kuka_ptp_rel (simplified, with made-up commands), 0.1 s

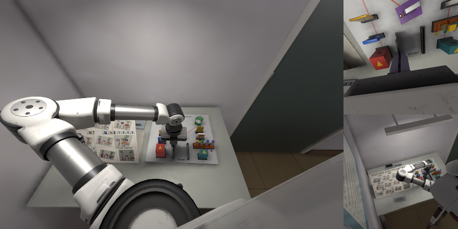R joints -42 105 101 139 88 71 -74, 526 -140 95, 0 -1 -100, -38 -93 1, 3. Torso joints 684. Base. Head -20 48. Camera 244 -27 654, 63 -23 -74, -34 -94 0

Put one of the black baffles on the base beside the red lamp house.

PTP_REL {A1 0.34, A2 0.10, A3 0.37, A4 -0.05, A5 0.31, A6 0.18, A7 -0.29}
GRIP(0.3)
